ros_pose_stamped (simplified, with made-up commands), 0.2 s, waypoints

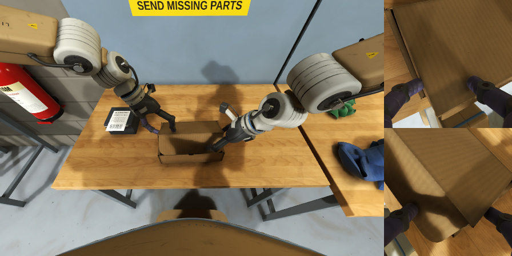R 364 -86 144, 28 41 -87, 78 -62 -5, 79, tips 0 -45 146, 0 51 146. L 394 93 157, -5 -40 -91, -15 -90 41, 51, tips 0 31 146, 0 -37 147. Base. Head 0 53. Camera 96 -1 559, 60 0 -80, 0 -100 0
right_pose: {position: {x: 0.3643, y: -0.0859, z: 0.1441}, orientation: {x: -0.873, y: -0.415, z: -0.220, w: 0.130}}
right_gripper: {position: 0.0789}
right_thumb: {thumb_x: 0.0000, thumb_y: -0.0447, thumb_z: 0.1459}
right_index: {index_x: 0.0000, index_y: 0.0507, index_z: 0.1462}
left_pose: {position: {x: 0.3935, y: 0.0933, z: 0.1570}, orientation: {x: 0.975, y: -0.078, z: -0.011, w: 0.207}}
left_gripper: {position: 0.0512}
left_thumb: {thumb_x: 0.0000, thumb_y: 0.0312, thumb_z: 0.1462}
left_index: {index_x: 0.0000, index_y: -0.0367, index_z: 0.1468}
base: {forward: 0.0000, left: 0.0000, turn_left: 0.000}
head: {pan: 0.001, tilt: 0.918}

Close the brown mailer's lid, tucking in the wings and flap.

right_pose: {position: {x: 0.3683, y: -0.0679, z: 0.1241}, orientation: {x: -0.933, y: -0.287, z: -0.213, w: -0.047}}
right_gripper: {position: 0.0639}
right_thumb: {thumb_x: 0.0000, thumb_y: -0.0441, thumb_z: 0.1460}
right_index: {index_x: 0.0000, index_y: 0.0358, index_z: 0.1462}
left_pose: {position: {x: 0.3875, y: 0.0933, z: 0.1470}, orientation: {x: 0.970, y: -0.082, z: -0.008, w: 0.230}}
left_gripper: {position: 0.0374}
left_thumb: {thumb_x: 0.0000, thumb_y: 0.0318, thumb_z: 0.1462}
left_index: {index_x: 0.0000, index_y: -0.0252, index_z: 0.1459}
base: {forward: 0.0000, left: 0.0000, turn_left: -0.001}
